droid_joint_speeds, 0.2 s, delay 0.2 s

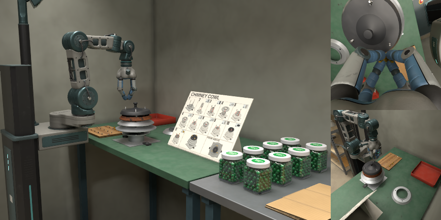R joints 76 -81 -14 115 1 79 -105, 359 -146 234, 0 0 -100, -31 95 0, 10, tips 0 -14 157, 14 0 158, 0 15 157, -14 0 157. Torso joints 581. Base. Camera -610 -1707 437, 61 78 -15, 78 -62 -1

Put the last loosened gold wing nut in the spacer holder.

[-0.47, -0.27, 0.10, 0.20, 0.06, -0.35, 1.64, 1.00, 0.000, 0.000, 0.000, 0.000, 0.000, 0.000, 0.000, 0.000, 0.000, 0.000, 0.000, 0.000, 0.000, 0.000, 0.000, 0.00]
